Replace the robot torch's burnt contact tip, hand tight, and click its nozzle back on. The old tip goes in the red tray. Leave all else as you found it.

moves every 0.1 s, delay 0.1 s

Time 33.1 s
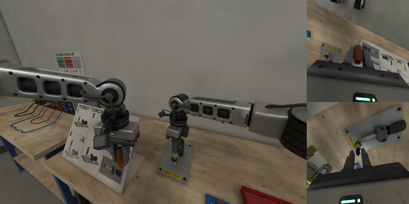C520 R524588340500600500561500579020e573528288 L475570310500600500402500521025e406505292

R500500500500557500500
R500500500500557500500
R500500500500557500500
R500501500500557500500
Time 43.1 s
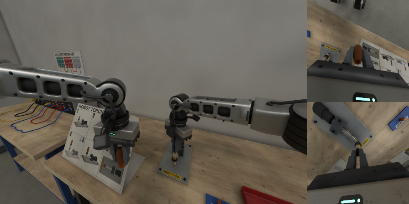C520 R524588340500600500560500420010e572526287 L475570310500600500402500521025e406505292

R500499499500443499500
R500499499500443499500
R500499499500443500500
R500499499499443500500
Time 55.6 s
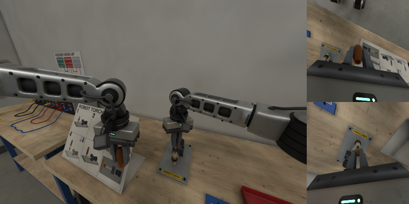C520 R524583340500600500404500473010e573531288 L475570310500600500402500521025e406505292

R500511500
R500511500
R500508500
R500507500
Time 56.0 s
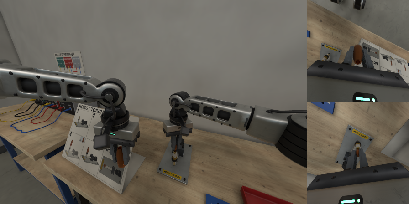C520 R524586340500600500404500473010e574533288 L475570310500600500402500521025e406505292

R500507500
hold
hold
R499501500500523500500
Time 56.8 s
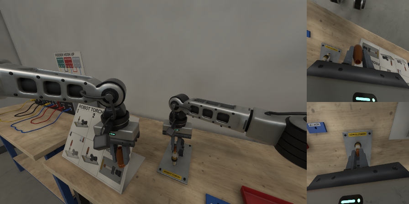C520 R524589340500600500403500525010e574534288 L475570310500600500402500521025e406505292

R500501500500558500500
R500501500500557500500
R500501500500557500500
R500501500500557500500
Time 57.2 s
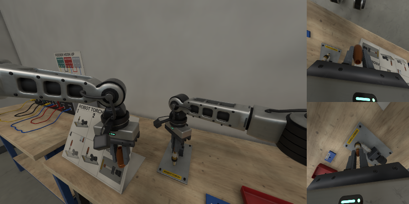C520 R523589340500600500464500593010e573532288 L475570310500600500402500521025e406505292

R500501500500557500500
R500501500500557500500
R500501500500557500500
R500501499500557500500
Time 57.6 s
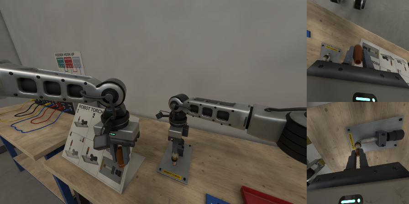C520 R524589340500600500545500589010e573531288 L475570310500600500402500521025e406505292

R500501499500557500500
R500501499500557500500
R500501499500557500500
R500501499500557500500
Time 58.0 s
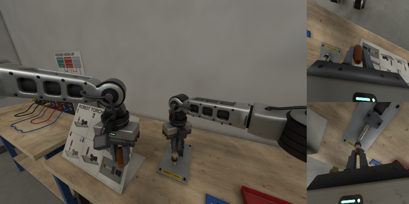C520 R524589340500600500597500526010e573530288 L475571310500600500402500521025e406505292

R500501499500557500500
R500501499500557500500e499493499
R499501499500557500500
R499501499500557500500
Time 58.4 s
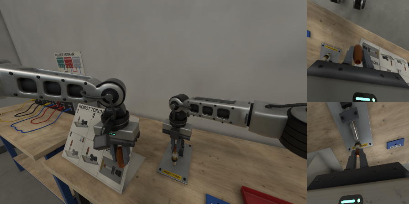C520 R524589340500600500584500446010e573528288 L475570310500600500402500521025e406505292

R499501499500557500500
R499501499500557500500
R499501499500557500500
R499501499500557500500
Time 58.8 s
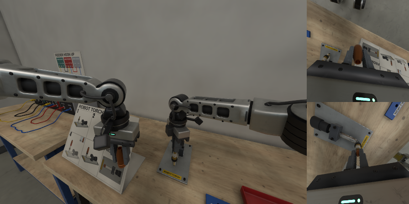C520 R524589340500600500516500401010e572526287 L475571310499600500402500521025e406505292

R499501500500553500500
R499501500500534500500
hold
hold
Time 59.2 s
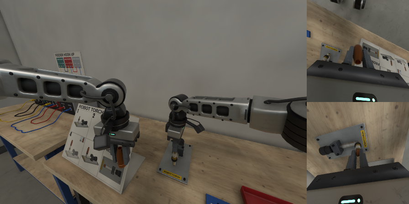C520 R524589340500600500457500410010e571524287 L475571310499600500402500521025e406505292

hold
R500500500500500500500
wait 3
R500500500500500500514
R500500500500500500510
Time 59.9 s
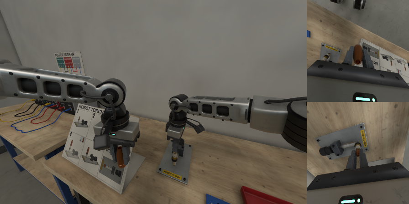C520 R524589340500600500455500411010e571524287 L475571310500600500402500521025e406505292

hold
hold
R500500500500491500500
R499500500500469500500
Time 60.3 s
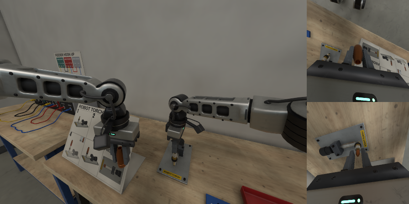C520 R524589340500600500456500410020e571524287 L475571310500600500402500521025e406505292

R499501500500451500500
R500501500500444500500
R500500500500443500500
R500499500500443500500
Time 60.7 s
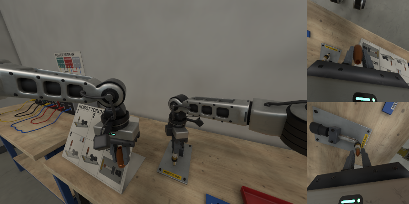C520 R524589340500600500524500403020e572526288 L475571310500600500402500521025e406505292

R500500500500443500500
R500500500500443500500
R500500500500443500500
R500500500500443500500
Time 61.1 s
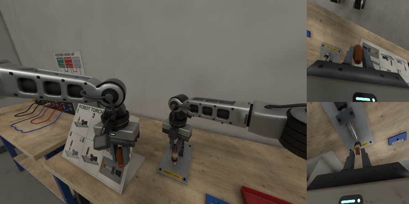C520 R523589340500600500588500453020e573528288 L475571310500600500402500521025e406505292

R500500500500443500500
R500500500500443500500
R500500500500443500500
R500500500500443500500
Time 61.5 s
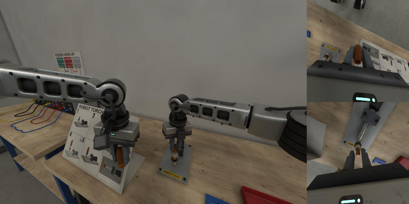C520 R524589340500600500594500534020e573530288 L475571310500600500402500521025e406505292

R500499500500443500500
R500500500500443500500
R500500500500443500500
R500500500500443500500
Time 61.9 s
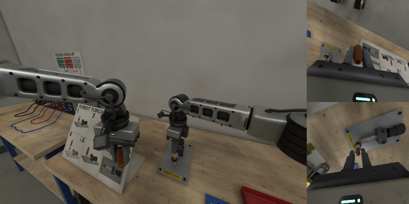C520 R523589340500600500538500593020e573532288 L475571310500600500402500521025e406505292

R500500500500443500500
R500500500500443500500
R500499500500443500500
R500500500500443499500
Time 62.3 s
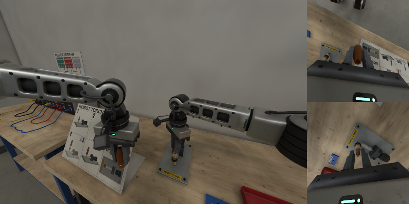C520 R523589340500600500457500590020e574533288 L475571310500600500402500521025e406505292

R500500500500443499500
R500500500500443500500
R500500500500443500500
R500500500500443500500
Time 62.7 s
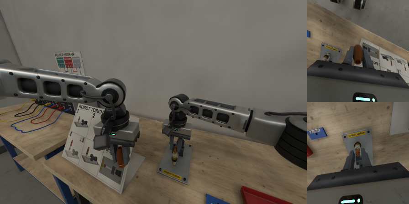C520 R524589340500600500404500528020e574534288 L475571310500600500402500521025e406505292

R500499500500451500500
R500500500500472500500
hold
R500500500
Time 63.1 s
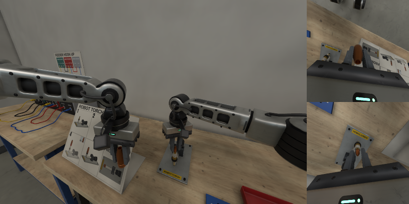C520 R524589340500600500404500473020e574535288 L475571310500600500402500521025e406505292

R500500500500501499480
hold
R500500500500500500500
hold
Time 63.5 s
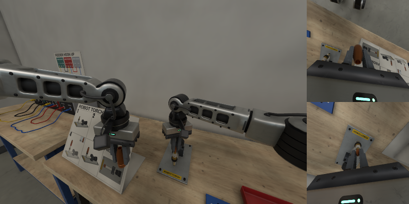C520 R524589340501600500404501473010e573535288 L475571310499600500402500521025e406505292

R500500500500509500500
R500500500500530500500e499495500
R500500500500548500500
R499500500500556500500
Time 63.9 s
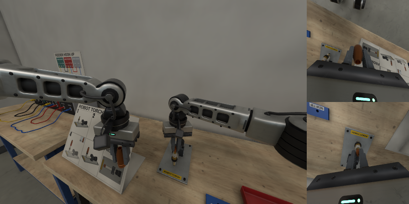C520 R524589340500600500400500492010e573534288 L475571310499600500402500521025e406505292

R500500500500557501500
R500500500500557501500
R500500500500557500500
R500500500500557500500
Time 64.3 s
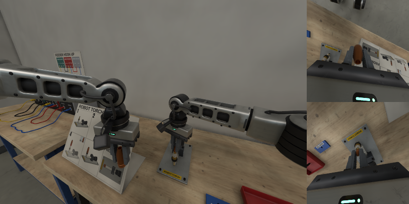C520 R524589340500600500434500575010e573533288 L475571310500600500402500521025e406505292

R500500500500557500500
R500500500500557500500
R500500500500557500500
R500500500500557500500
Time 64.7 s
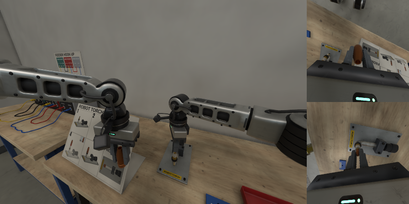C520 R524589340500600500501500600010e573532288 L475571310500600500402500521025e406505292

R500500500500558500500
R500500500500558500500
R500500499500557500500e500493499
R500500499500557500500
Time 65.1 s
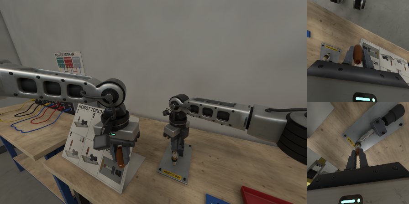C520 R524589340500600500582500558010e573531288 L475571310500600500402500521025e406505292

R500500499500557500500
R500500499500557500500
R500500499500557500500
R500500499500557500500
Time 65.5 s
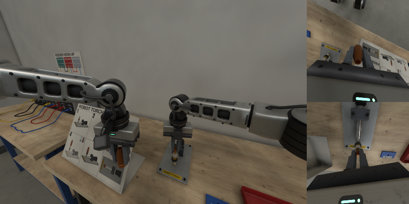C520 R524589340500600500598500478010e573529288 L475571310500600500402500521025e406505292

R499500499500557500500
R499500499500557500500
R499500499500557500500
R499500500500557500500
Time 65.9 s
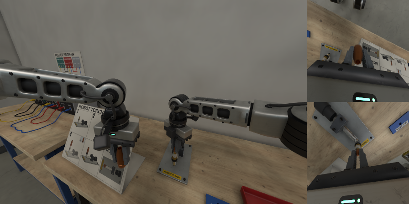C520 R524589340500600500549500413010e573527288 L475571310499600500402500521025e406505292

R499500500500557501500
R499500500500557501500
R499500500500548500500
R499500500500527500500
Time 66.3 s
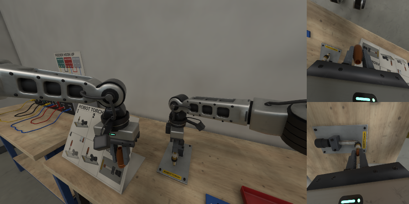C520 R524589340500600500469500405010e572526287 L475571310499600500402499521025e406505292

hold
hold
R499500500500500501515
R499500500500500501510
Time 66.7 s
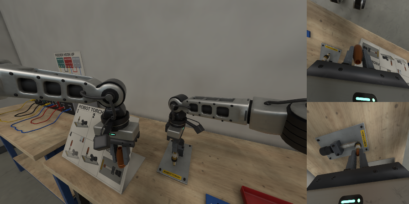C520 R524589340501600500455500410010e571525287 L475571310499600500402500521025e406505292

R500500500500499500500
hold
R501500500500498500500
R500500500500481500500
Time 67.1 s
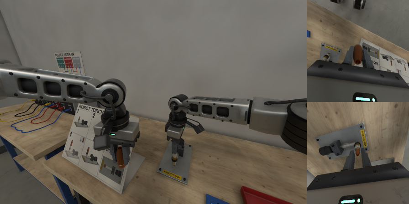C520 R523589340500600500456500410020e572525287 L475571310500600500402500521025e406505292

R500500500500459500500
R500500500500447500500
R500500500500444500500
R500500500500443500500
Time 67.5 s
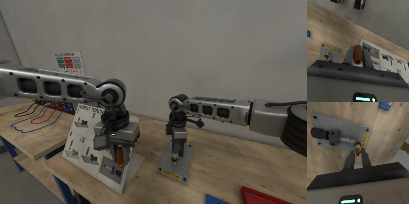C520 R524589340500600500513500401020e572527288 L475571310500600500402500521025e406505292

R500500500500442500500
R500500500500443500500
R500500500500443500500
R500500500500443500500
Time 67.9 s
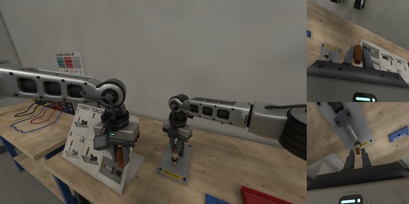C520 R523589340500600500583500444020e573529288 L475571310500600500402500521025e406505292

R500500500500443500500e500500500
R501500500500443500500
R500500500500443500500
R500500500500443500500
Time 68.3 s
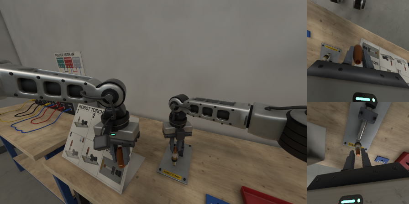C520 R524589340500600500599500514020e573530288 L475571310500600500402500521025e406505292

R500500500500443500500
R500500500500443500500
R500500500500443500500
R500500500500443500500
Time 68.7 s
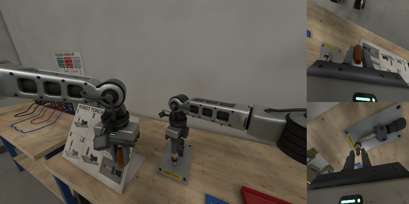C520 R524589340500600500547500588020e573531288 L475571310500600500402500521025e406505292

R500500500500443500500
R500500500500443500500
R500500500500443500500
R500500500500443500500
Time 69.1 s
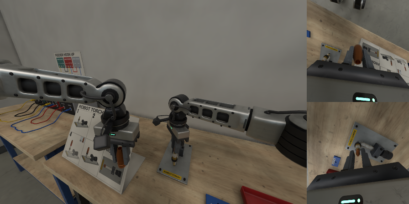C520 R524589340500600500466500594020e573533288 L475571310500600500402500521025e406505292

R500500500500442500500
R500500500500442500500
R500500500500443500500
R500500500500443500500
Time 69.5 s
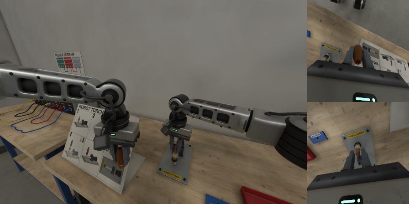C520 R523589340500600500407500537020e574534288 L475571310500600500402500521025e406505292

R500500500500445500500
R500500500500462499500
R500500500500484499500
hold
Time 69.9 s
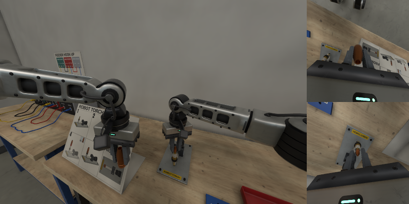C520 R523589340500600500403500474020e574535288 L475571310500600500402500521025e406505292

R500500500500500500480
hold
hold
hold
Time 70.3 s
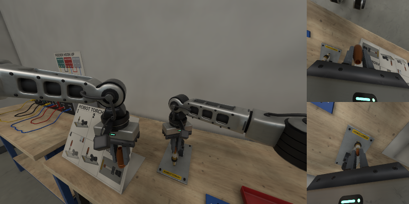C520 R524589340500600500404500473010e573535288 L475571310499600500402500521025e406505292

R500500500500501500500
R500500500500519500500
R500500500500541501500
R499500500500554501500
R500500500500557500500e500495499
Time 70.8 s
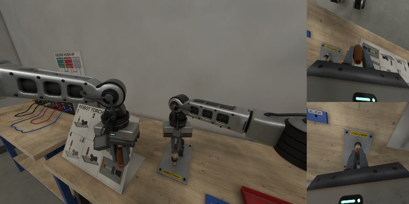C520 R524589340500600500400500502010e574535288 L475571310500600500402500521025e406505292

R500500500500557500500
R500500500500557500500
R500500500500557500500
R500500500500557500500
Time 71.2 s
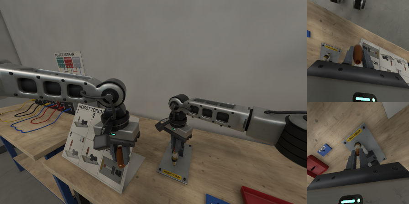C520 R524589340500600500442500582010e573533288 L475571310499600500402500521025e406505292

R500500500501557500500
R500500500501557500500
R500500500500557500500
R500500500500557500500
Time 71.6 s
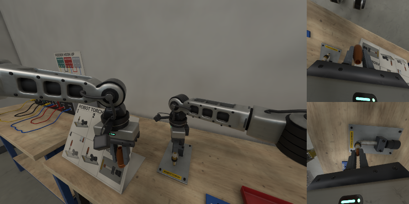C520 R524589340500600500522500598010e573532288 L475571310500600500402500521025e406505292

R500500500500557500500
R500500500500557500500
R500500500501557500500
R500500500501557500500e500493499
